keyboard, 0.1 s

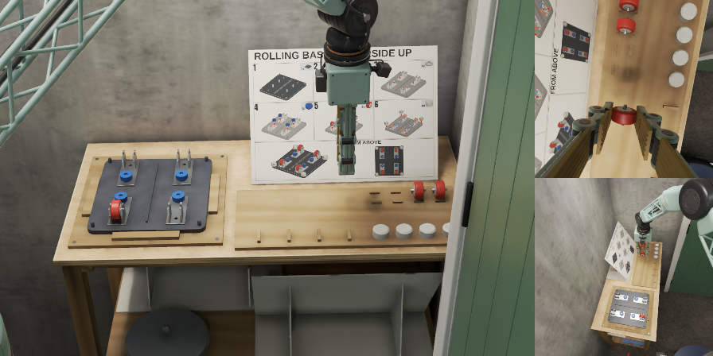R 141 1014 1491, 2 100 1, 0 1 -100, 37. Base. Camera 1145, -1 58 81, 100 2 0

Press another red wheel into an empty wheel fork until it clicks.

> a23 s3 x9
